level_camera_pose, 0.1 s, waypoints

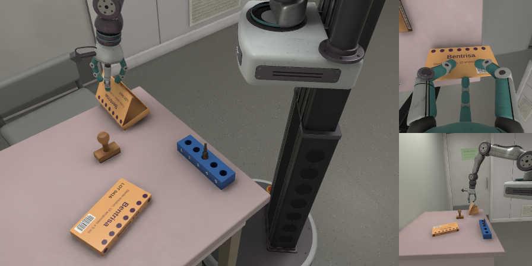R -247 565 773, -18 98 0, -11 -2 99, 36, tips 0 -25 123, 21 12 123, -21 12 123. Camera 1563, 0 70 71, 100 0 0
R438641443482598500489498599036t500500500i500500500m500500500

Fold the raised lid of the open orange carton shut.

R440643444482598500489498599037m501500501
